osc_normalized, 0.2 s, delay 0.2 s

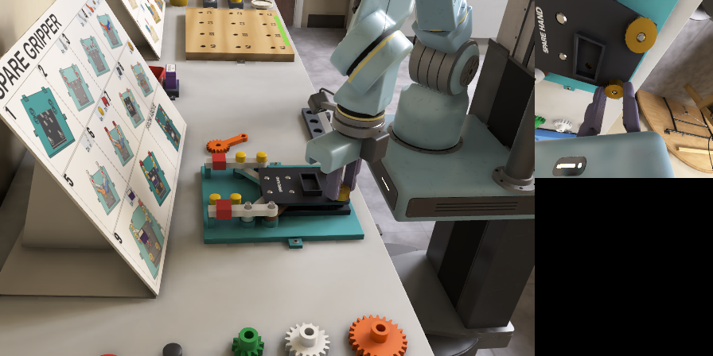R 361 401 903, 0 0 -100, -81 -58 0, 25. Camera 583 1030 1337, -14 -82 -55, -99 12 7

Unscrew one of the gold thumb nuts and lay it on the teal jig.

[0.033, -0.003, 0.000, 0.002, 0.012, 0.614, 0.53]
